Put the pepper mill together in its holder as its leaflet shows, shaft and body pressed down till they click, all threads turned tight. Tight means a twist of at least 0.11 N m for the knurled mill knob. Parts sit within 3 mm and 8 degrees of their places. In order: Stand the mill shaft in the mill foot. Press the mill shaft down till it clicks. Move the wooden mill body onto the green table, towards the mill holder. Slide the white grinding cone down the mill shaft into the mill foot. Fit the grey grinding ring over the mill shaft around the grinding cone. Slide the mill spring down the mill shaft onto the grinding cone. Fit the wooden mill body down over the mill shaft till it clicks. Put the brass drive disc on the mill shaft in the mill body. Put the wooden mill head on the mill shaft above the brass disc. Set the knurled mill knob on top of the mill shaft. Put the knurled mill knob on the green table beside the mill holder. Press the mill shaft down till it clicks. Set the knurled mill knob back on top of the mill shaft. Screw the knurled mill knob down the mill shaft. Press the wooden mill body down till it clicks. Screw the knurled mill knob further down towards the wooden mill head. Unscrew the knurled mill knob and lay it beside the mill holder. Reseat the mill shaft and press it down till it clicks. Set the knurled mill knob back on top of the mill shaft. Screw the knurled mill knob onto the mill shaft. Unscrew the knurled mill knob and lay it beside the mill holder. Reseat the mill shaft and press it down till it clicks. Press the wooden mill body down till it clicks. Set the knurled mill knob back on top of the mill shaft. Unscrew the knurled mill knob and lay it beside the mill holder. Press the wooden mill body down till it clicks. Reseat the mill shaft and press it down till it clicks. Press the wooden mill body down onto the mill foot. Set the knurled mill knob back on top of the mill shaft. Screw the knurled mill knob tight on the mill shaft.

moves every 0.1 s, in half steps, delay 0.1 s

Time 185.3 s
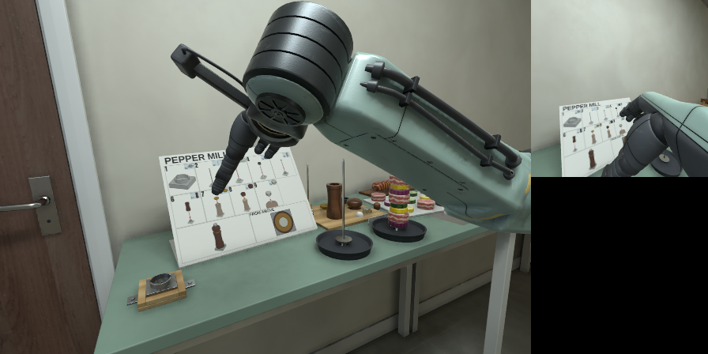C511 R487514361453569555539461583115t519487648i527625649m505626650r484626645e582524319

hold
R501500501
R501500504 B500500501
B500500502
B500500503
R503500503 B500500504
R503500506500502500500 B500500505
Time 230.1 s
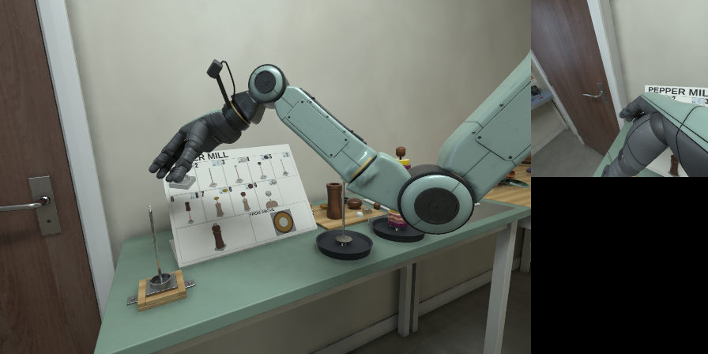C511 R449519378443571458440500580115t520487647i527623650m505625650r484625646e566533353

Rm503500500r502429453
Ri502500500r503451437
Ri501500500r502483452
hold
hold
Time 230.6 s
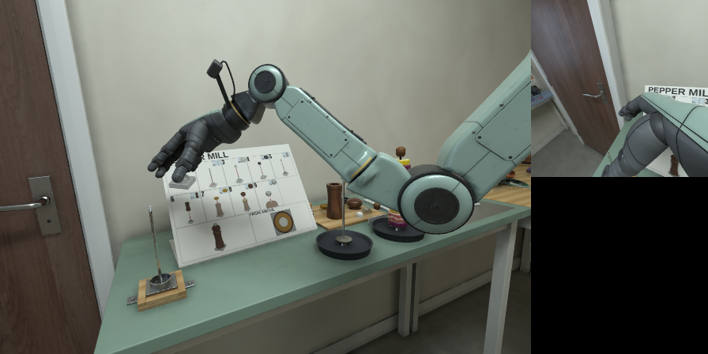C511 R449519378443571458440500580115t520487647i531625649m508625650r486549581e566533353

R520498512498500501500t500502501i500496501m500498500
R544494523497500503500t500505501i500493501m500494500
R565490536497502505500t500508501i500490500m500491500
R579486543497502505500t500511501i500490500m500490500
R587486547495502504500t500510500i500490499m500489500
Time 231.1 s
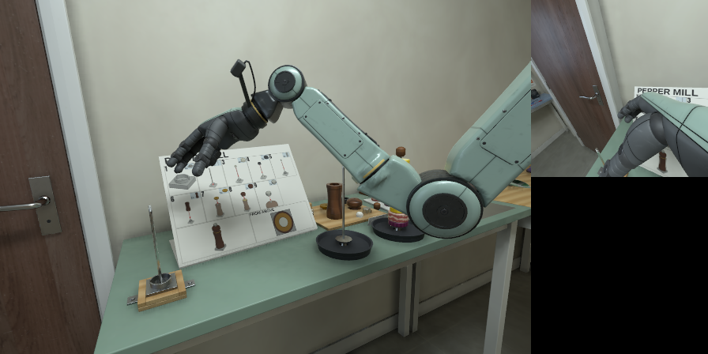C511 R460517384441568457441500581106t520492648i530616650m508618650r486549580e571536354

R591484551494504505500t500507500i500490500m500489500
R594484551495504507500t500504499i500495500m500489500
R595486550497506505500t500503498i500495500m500495500
R595486550495508504500m500497500
R596484547495510504500t500504500m500499500
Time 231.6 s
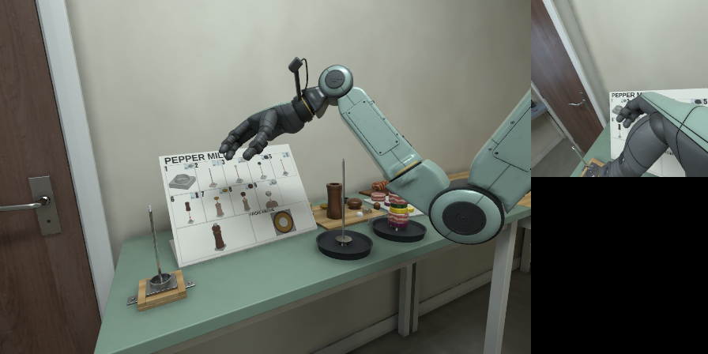C511 R486513398435563458446499584082t520503649i530604650m508604650r486549580e586542358

R594484548498514504500t499505500
R594486551497514503500i500498500m500498500r500500499
R592490553497512503500t500501500i501500500m500499500
R589496558498512501500t500501500
R587500562498510501500t500501500i500501500
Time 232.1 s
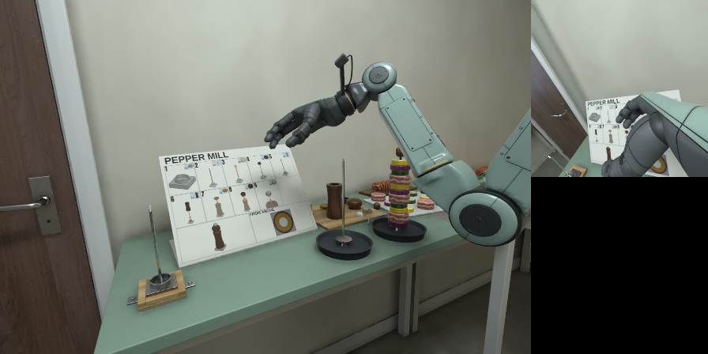C511 R512509412427559465457500590075t519508649i531602650m508602650r486549579e598545361

R586502566498508501500
R583506569500508500500
R581508570499506498500
R580508571499506498500
R578510573502506499500
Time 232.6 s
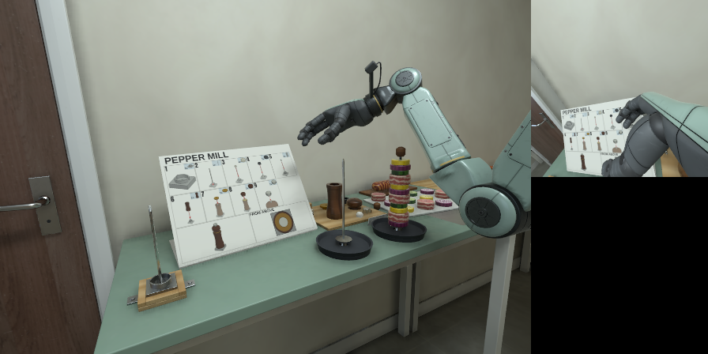C511 R537510434424558471464500593074t519509649i531603650m508602650r486549579e610545368

R577516571502504499500
R575522570500504500500
R573534569500504500500
R566548568
R555564558
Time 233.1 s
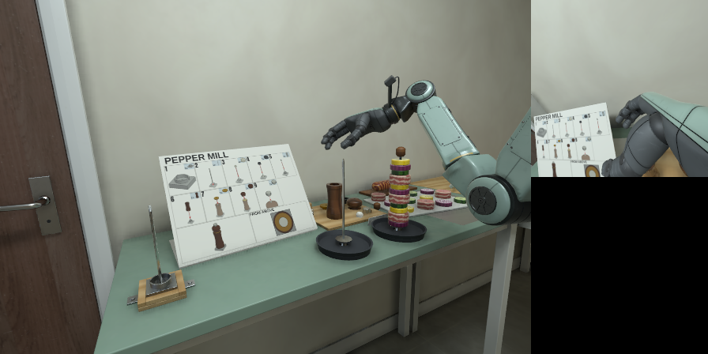C511 R556517451423558473467500594074t519509649i531603650m508602650r486549579e617543373

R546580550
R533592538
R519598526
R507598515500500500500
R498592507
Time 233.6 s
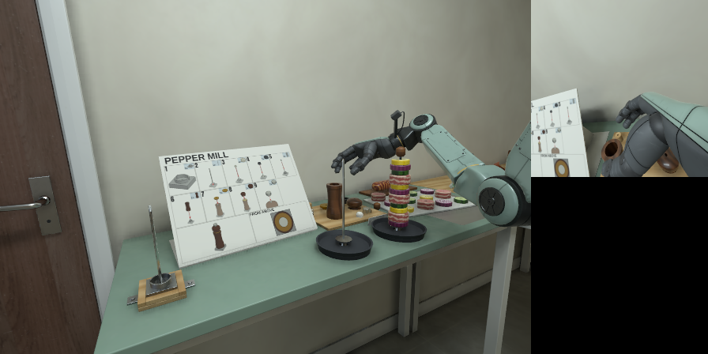C511 R566544463423558472466500594074t519509649i531603650m508602650r486549579e622544371

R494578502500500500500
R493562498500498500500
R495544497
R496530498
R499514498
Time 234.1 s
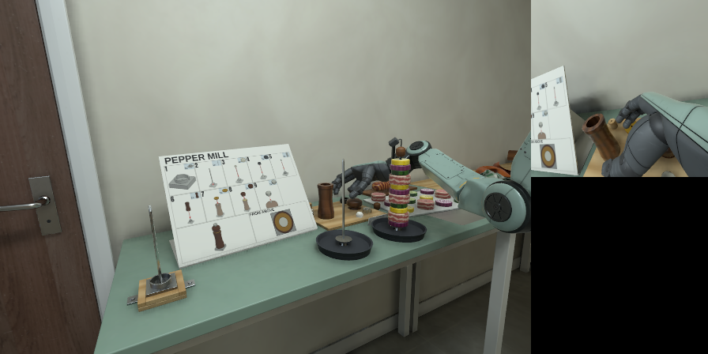C511 R564559463423557471465500594074t519509649i531603650m508602650r486549579e621545368

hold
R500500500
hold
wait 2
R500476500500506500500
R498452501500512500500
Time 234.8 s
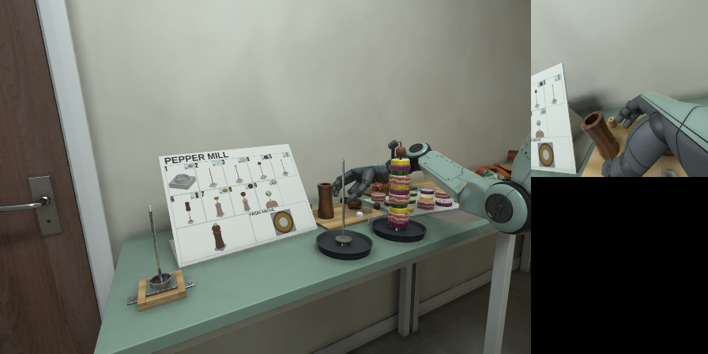C511 R564558463423558473467500594074t519509649i531603650m508602650r486549579e621546367

R497430503500516500500
R496414501500520500500
R496402501500524500500
R494398502501526502500
R493396504501526502500
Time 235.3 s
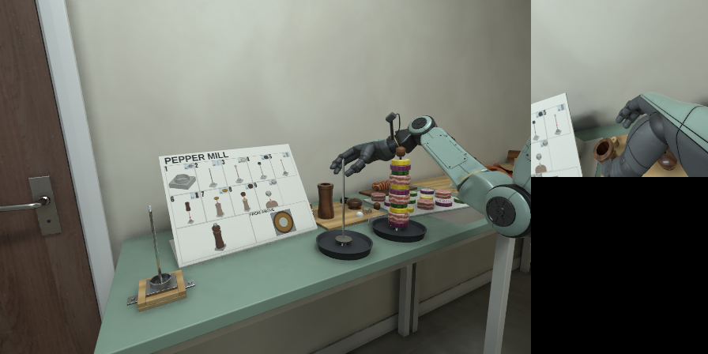C511 R563534465419558490487500599074t519509649i531603650m508602650r486549579e619546366

R494396502498526501500
R493394501498528501500
R491394502500530500500
R491396502500530500500
R490396501500532500500
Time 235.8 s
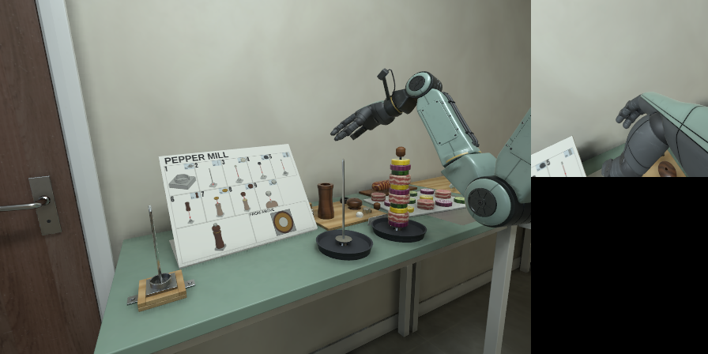C511 R561504466419557513516500599074t519509649i531603650m508602650r486549579e614542375

R490398501500534500500
R489402499502534499500
R487412498500534497500
R487424498499536498500
R485444497500536500500
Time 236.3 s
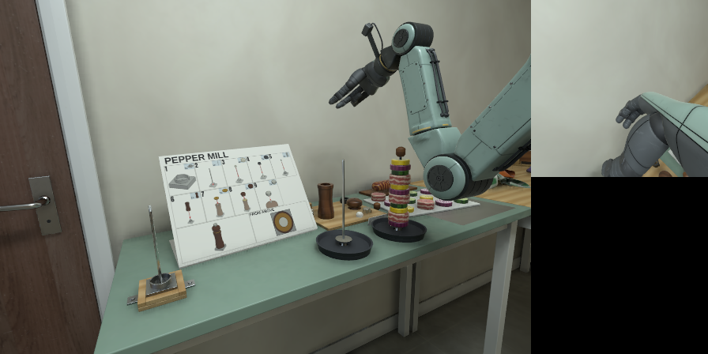C511 R559480467427557537545500589074t519509649i531603650m508602650r486549579e602533387

R484468493500534500500
R484516487500532497500
R484562485500528497500
R487592485499518498500
R491604487499508498500
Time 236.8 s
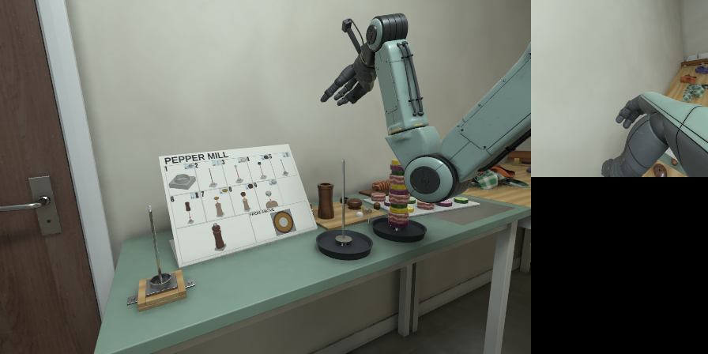C511 R556486464442557558570500571074t519509649i531603650m508602650r486549579e589535378

R495608488
R497606487500502500500
R497606487500500500500
R497606487
R500606487500496500500
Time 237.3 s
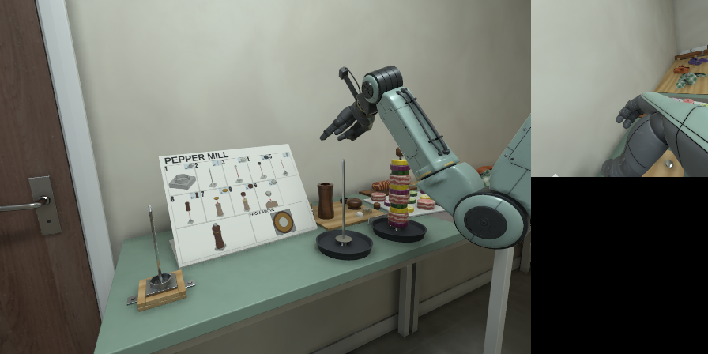C511 R555515461442558558571500570074t519509649i531603650m508602650r486549579e602548355

R501606489500496500500
R499604490500496500500
R498602489500494500500
R498598489500494500500
R499588490500496500500
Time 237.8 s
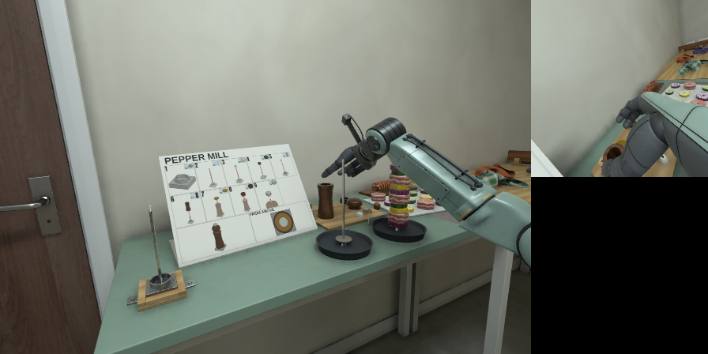C511 R554544458440558555568500574074t519509649i531603650m508602650r486549579e614552339

R502574493
R502558493500498500500
R500542494
R500528497500498500500
R499512498
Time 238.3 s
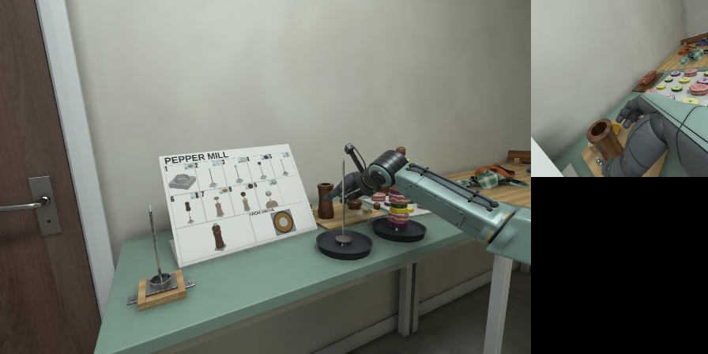C511 R554559456438557554566500575074t519509649i531603650m508602650r486549579e619553333

R500504500
hold
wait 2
R488506510
R477514522
R475512524
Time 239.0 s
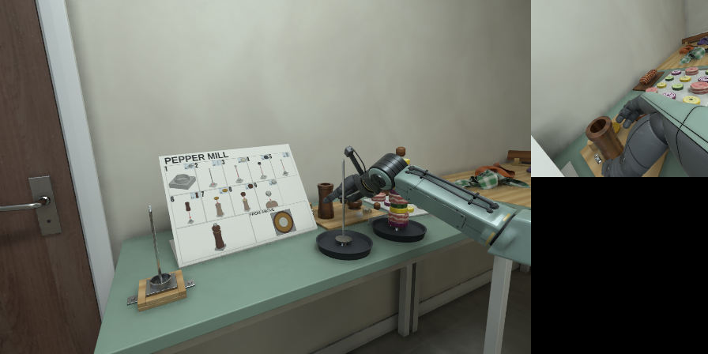C511 R553561458438557554566500575074t519509649i531603650m508602650r486549579e617553335

R480506517
R489500509
hold
hold
Rt500502500i500497500m500498500
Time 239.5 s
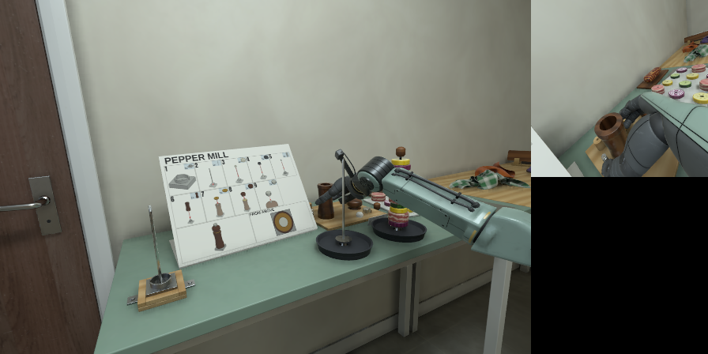C511 R549562461438557554566500575074t519509649i531603650m508602650r486549579e615552338

Rt500505500i500494500m500495500
Rt500505500
Rt500505500i500495500m500495500
Rt500504500i500495500m500495500
Rt500504500i500495500m500495500
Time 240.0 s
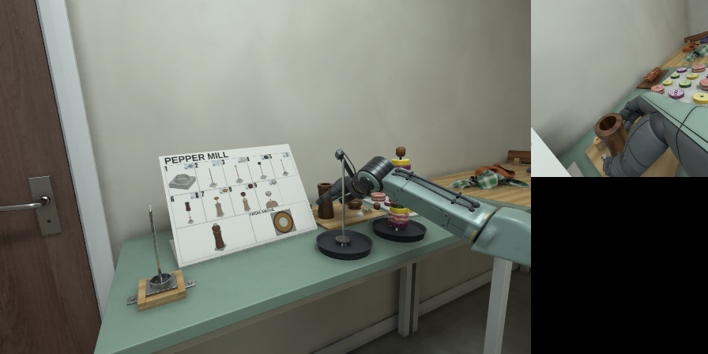C511 R549562461438557554566500575061t519515649i530595650m508596650r486549579e615552338

Rt500504500i500495500m500495500
Rt500504500i500495500m500495500
Rt500504500i500496500m500495500
Rt500504500i500496500m500495500
Rt500504500i500496500m500495500
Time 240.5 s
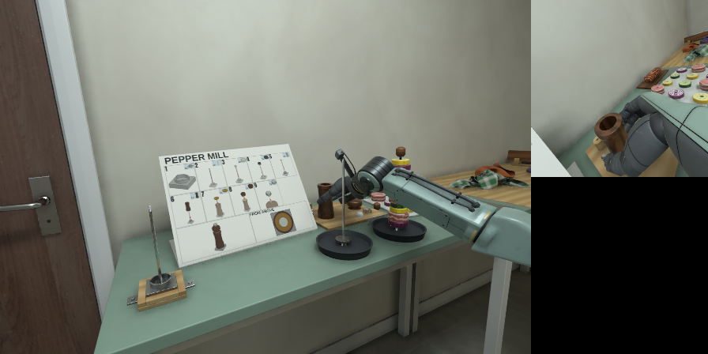C511 R549562461438558554566500575048t520521649i530588650m508588650r486549579e615552338

Rt500504500i500496500m500495500
Rt500504500i500496500m500495500
Rt500499500i500496500m500501500
Rt501512498i500496499m500495498r500500499
Rt502526494i499490498m500489496r500500496
R499498498t503537489i498485496m500483494
R499484498i498484496r500500496
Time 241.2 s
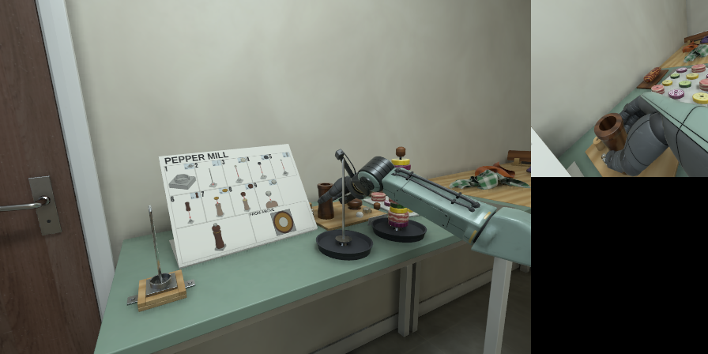C511 R549562461438558554566500575040t520525648i531584650m508584649r486549577e615552338

R500466500i498482495m499482494r500500497
R500454497500498500500t503534490r500501497
R498448491500494500500r500501497
R493438480501488502500
R488428468501482502500r500501497
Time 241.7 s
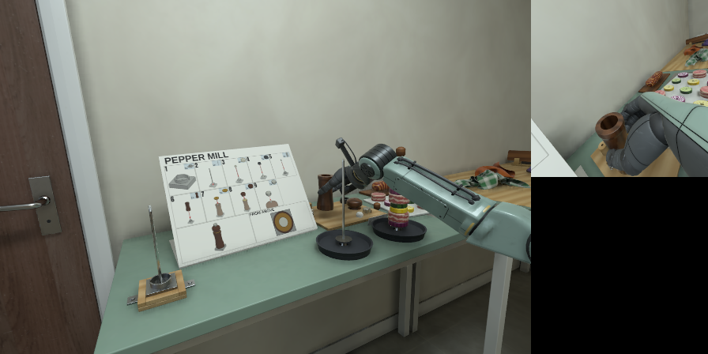C511 R549551460437557552563500577039t520526648i531584650m508584650r486550572e614552339

R485422458500480500500
R478418453501482502500r500501497
R467422446501488502500
R458428441500496500500
R449440441497508500500
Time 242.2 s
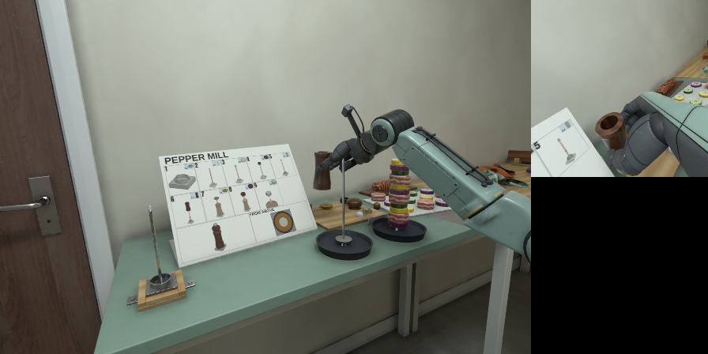C511 R542529446430556543552499585039t520526648i531584650m508584650r486551568e611552341

R444450440497516500500
R438462440499520498500
R434472438499522498500
R433484434499520498500
R430498428499514498500
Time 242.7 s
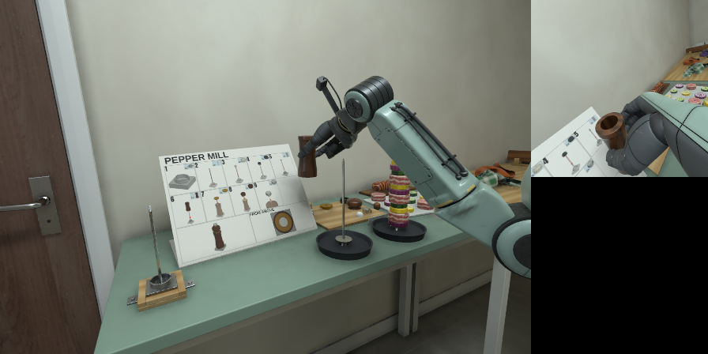C511 R528519431437557553565500576039t520526648i531584650m508584650r486551568e598549343

R433516425499508498500
R439536429500502500500
R443552433
R450562438498496501500
R456572443
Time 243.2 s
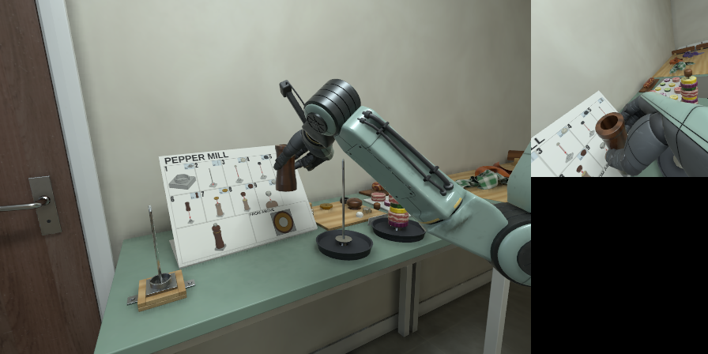C511 R510527410442558557570500572039t520526648i531584650m508584650r486551568e591548336

R464580449500496500500
R468582454
R473584460
R477578467498498501500
R484570475
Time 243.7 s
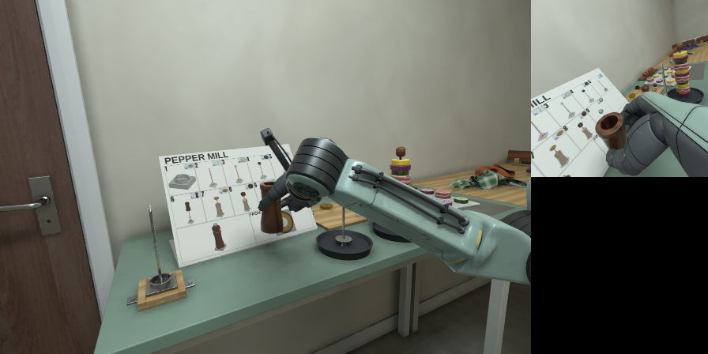C511 R500549397441557556569499573039t520526648i531584650m508584650r486551568e596550331

R490558482
R495546491
R497534497
R500524500
R502514499
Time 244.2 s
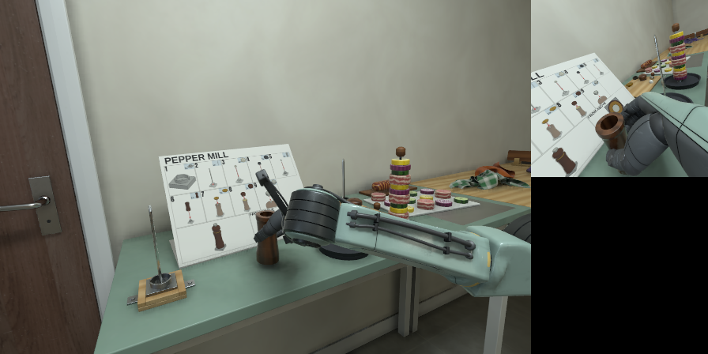C511 R498563394440557556568500573039t520526648i531584650m508584650r486551568e597550331

R502506499
hold
hold
Rt501518496i499491498m500491497
Rt499500500i500499500m500499500
Rt500499500i500501500m500501500
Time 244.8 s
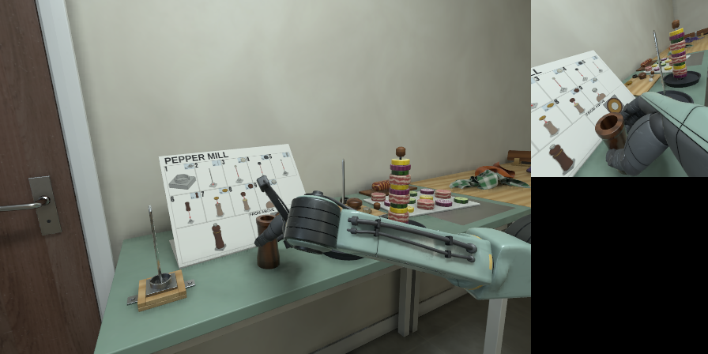C511 R498564393440557556568500573039t520526648i531584650m508584650r486551568e598550331

hold
Rt500501500i500501500m500501500
Rt500500499i500501500m500501500
Rt500496500i500505500m500505500r500500501
Rt500493500i500510500m500510500r500498505
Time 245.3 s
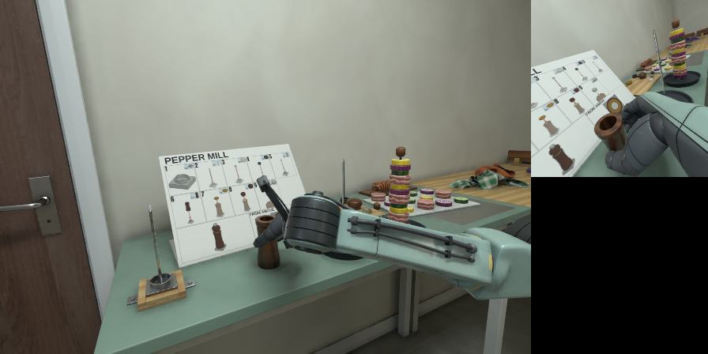C511 R498564393440558556568500573044t520523648i531586650m508586650r486551568e598550331

Rt500491500i500511500m500511500r500499506
Rt500491500i500511500m500511500r500499507
Rt500492500i500508500m500508500r500499507
hold
hold
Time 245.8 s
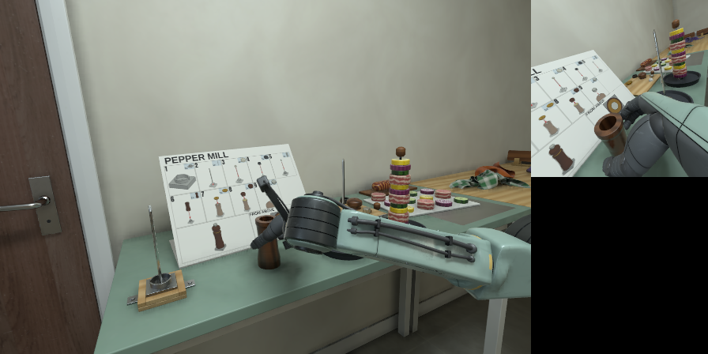C511 R498564393440557556568500573072t520511648i531601650m508601650r486549578e598550331

hold
hold
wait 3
R512498487
R526492475r500500501
R535480467
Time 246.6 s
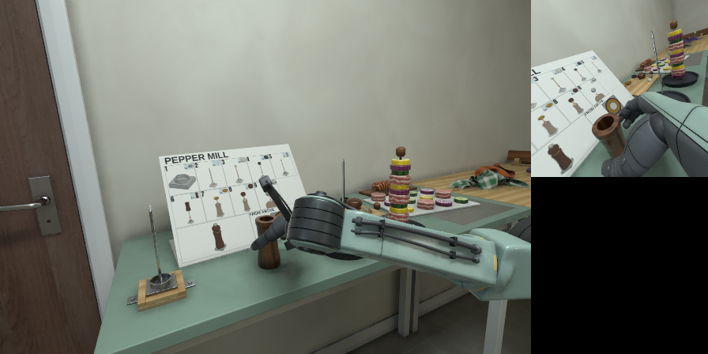C511 R500564391440558555568500573074t520509648i531602650m508602650r486548579e599551330

R538468468
R532456473
R523446478
R518450482
R515460487
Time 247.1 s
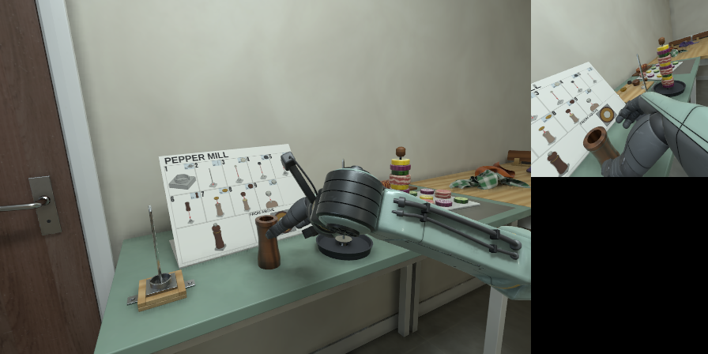C511 R509552383440558555568500573074t520509648i531602650m508602650r486548580e605552329

R511470491
R508480493
R503490497
hold
R500500500
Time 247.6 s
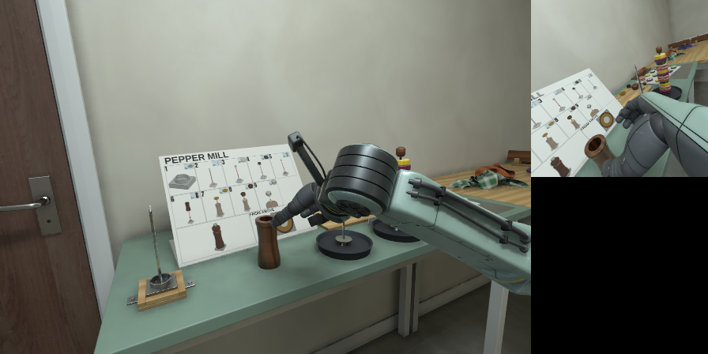C511 R511547382440558555568500573074t520509648i531602650m508602650r486548580e605552328

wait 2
Rt500498501i499504501m499494498
Rt499491501i495511501m498475488
Rt499484500i493514500m498459467
Rt500482498i493517498m500460450
Rt500487498i493512497m502476459
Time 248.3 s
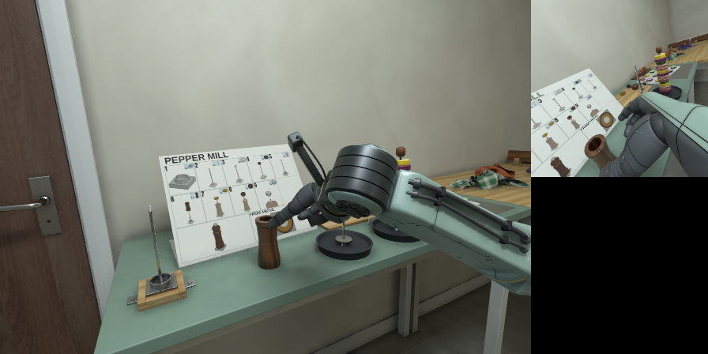C511 R511547382440557556568500573077t519494649i524618650m506561617r486548580e605552328

hold
Ri497502499m500497492
Rm500499493
Rt501500500m500500495
hold
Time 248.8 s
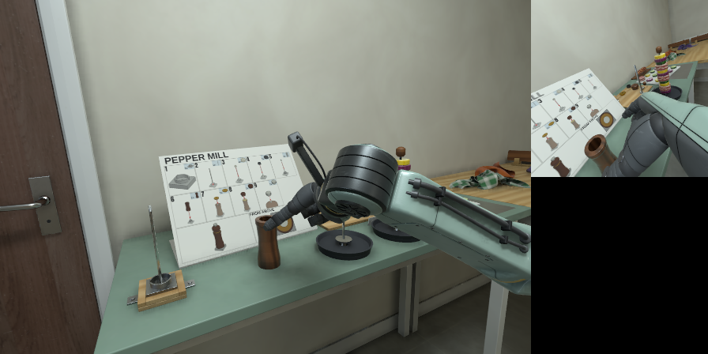C511 R511547382440557556568500573083t519487647i519625648m507552591r486548580e605552328

hold
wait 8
R498488520499502498500t500504501i500495502
R497474539496506495500t500509501i500490502
R497464558493510492500t500512501i500487501
R498456575492514494500t500512500i500488500
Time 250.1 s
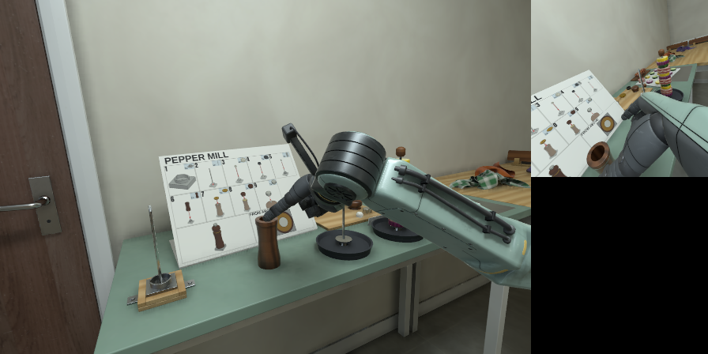C511 R511543387443560556570500571072t520494648i519617650m508552590r486548580e602551329

R502452585492514494500t500511500i500490500
R506452590493514492500t500511500i500490499
R511454593495514494500t500510498i500489494
R517458594495514494500t500510491i501489488
R525462594493512495500t501511484i502490484
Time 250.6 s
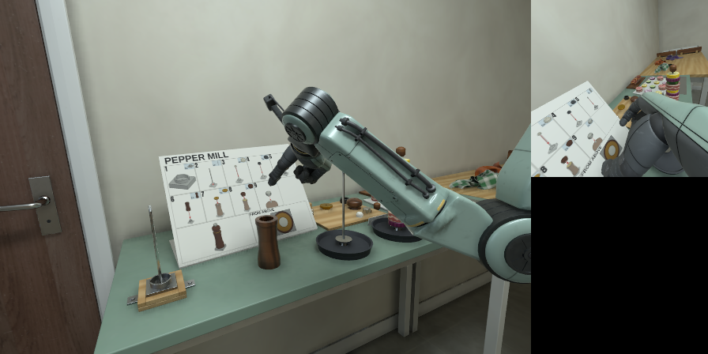C511 R513531412454567558579500561045t520511648i520598646m508552590r486548580e585546338

R532466593495510497500t502509483i502491487
R544478589496510495500t502508488i502491492
R556490584495508494500t501508495i502491497
R568504573493504495500t500509498i501494499
R577516566493502495500t499500501i500499500
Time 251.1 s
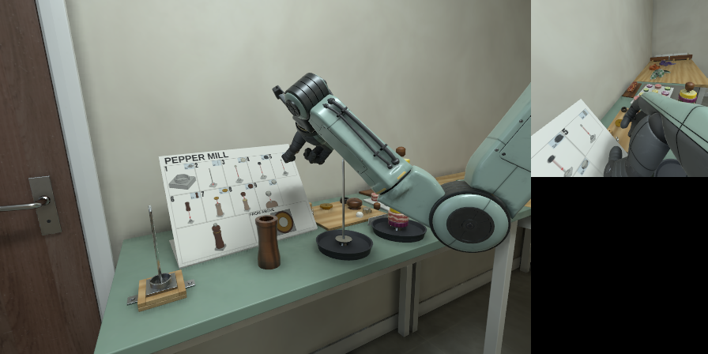C511 R527526439463574556584500554021t522528629i523582630m508552590r486548580e581541353

R584528555492502494500t500504498i501494497m500500497r500500497
R586534545491500492500t500496500i500499500m501500500r501500500
R585540538489500493500t501500500
R585548532488500492500t500502501m500500501r500500501
R582554528487502490500t501506499i501495499m500500499r500500499
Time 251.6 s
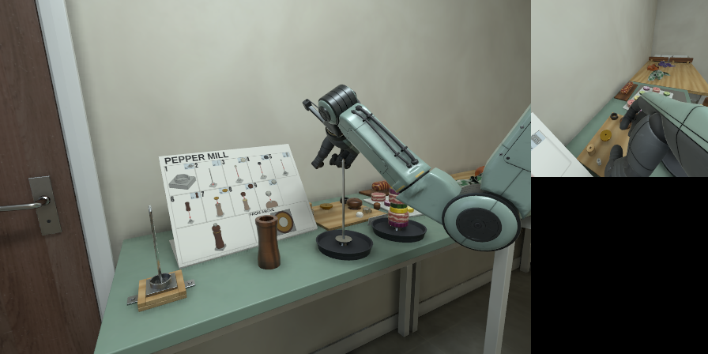C511 R551536452468582548584500555019t522528629i523581630m508552590r487548580e593545356

R578562523484504490500t501512496i502488496m500500496r500500496
R571570515482508489500t500502500i500501501m500500501r500500501
R564574511481510487500m500500502r500500502
R554574504480510488500
R544572499480512488500
